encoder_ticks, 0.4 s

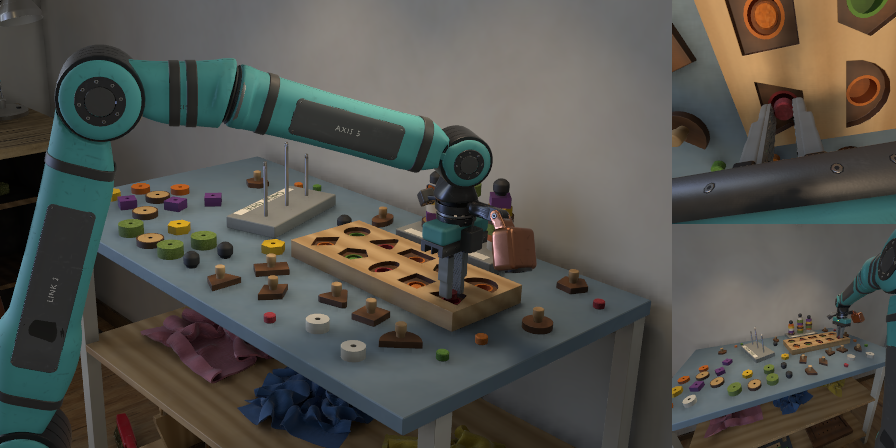R joints 6 11 96 0 73 59, 752 -76 870, 0 1 -100, 91 42 0, 19. Camera 119 -1398 1512, 29 89 -34, 95 -31 1
2120,2171,3144,2052,2877,2716,19

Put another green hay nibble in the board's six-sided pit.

2121,2170,3147,2051,2871,2715,34
